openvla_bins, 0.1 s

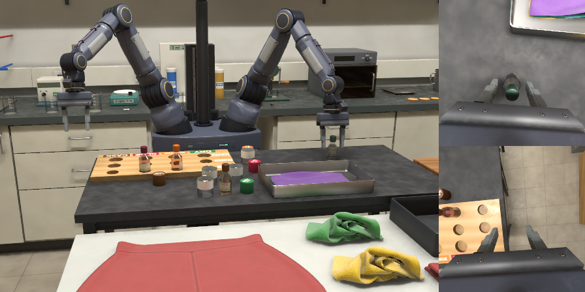R -489 -63 1591, 4 100 4, -99 5 -12, 59. L 426 -5 1745, 3 99 11, -99 4 -12, 60. Base. Camera 550, -1 -96 -28

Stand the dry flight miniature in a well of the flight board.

128 128 128 128 128 128 137 128 132 129 128 128 128 139 128 128 128
